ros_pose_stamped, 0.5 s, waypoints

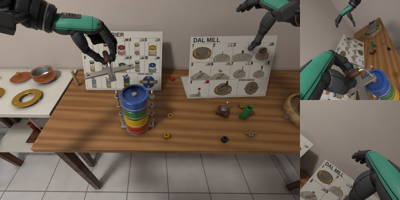R 578 -295 379, 56 10 -82, 81 14 57, 96, tips 15 -19 120, 21 113 120, 3 113 122, -12 114 118, -26 105 102. L 474 120 336, 11 -32 -94, -31 89 -34, 8, tips 15 -35 124, 23 -59 125, 7 -58 125, -10 -42 57, -22 -42 52. Base. Head 0 42. Camera 112 0 541, 70 0 -72, 0 -100 0
right_pose: {position: {x: 0.5780, y: -0.2951, z: 0.3790}, orientation: {x: 0.612, y: 0.731, z: 0.231, w: 0.192}}
right_gripper: {position: 0.0960}
right_thumb: {thumb_x: 0.0155, thumb_y: -0.0187, thumb_z: 0.1196}
right_index: {index_x: 0.0205, index_y: 0.1132, index_z: 0.1201}
right_middle: {middle_x: 0.0035, middle_y: 0.1133, middle_z: 0.1218}
right_ring: {ring_x: -0.0124, ring_y: 0.1137, ring_z: 0.1177}
right_little: {little_x: -0.0264, little_y: 0.1049, little_z: 0.1017}
left_pose: {position: {x: 0.4739, y: 0.1201, z: 0.3363}, orientation: {x: -0.163, y: 0.971, z: -0.171, w: 0.026}}
left_gripper: {position: 0.0085}
left_thumb: {thumb_x: 0.0152, thumb_y: -0.0354, thumb_z: 0.1241}
left_index: {index_x: 0.0233, index_y: -0.0593, index_z: 0.1249}
left_middle: {middle_x: 0.0067, middle_y: -0.0583, middle_z: 0.1250}
left_ring: {ring_x: -0.0100, ring_y: -0.0420, ring_z: 0.0568}
left_little: {little_x: -0.0216, little_y: -0.0419, little_z: 0.0516}
base: {forward: 0.0000, left: 0.0000, turn_left: 0.000}
head: {pan: 0.000, tilt: 0.734}

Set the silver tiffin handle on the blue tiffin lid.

right_pose: {position: {x: 0.5778, y: -0.2953, z: 0.3791}, orientation: {x: 0.612, y: 0.731, z: 0.231, w: 0.192}}
right_thumb: {thumb_x: 0.0148, thumb_y: -0.0190, thumb_z: 0.1192}
right_index: {index_x: 0.0205, index_y: 0.1131, index_z: 0.1195}
right_middle: {middle_x: 0.0035, middle_y: 0.1130, middle_z: 0.1217}
right_ring: {ring_x: -0.0123, ring_y: 0.1139, ring_z: 0.1176}
right_little: {little_x: -0.0275, little_y: 0.1073, little_z: 0.0999}
left_pose: {position: {x: 0.4754, y: 0.0564, z: 0.2964}, orientation: {x: -0.009, y: 0.985, z: -0.172, w: 0.001}}
left_gripper: {position: 0.0000}
left_thumb: {thumb_x: 0.0148, thumb_y: -0.0424, thumb_z: 0.1221}
left_index: {index_x: 0.0229, index_y: -0.0566, index_z: 0.1240}
left_middle: {middle_x: 0.0064, middle_y: -0.0554, middle_z: 0.1234}
left_ring: {ring_x: -0.0103, ring_y: -0.0419, ring_z: 0.0571}
left_little: {little_x: -0.0210, little_y: -0.0415, little_z: 0.0519}
base: {forward: -0.0002, left: -0.0001, turn_left: 0.000}
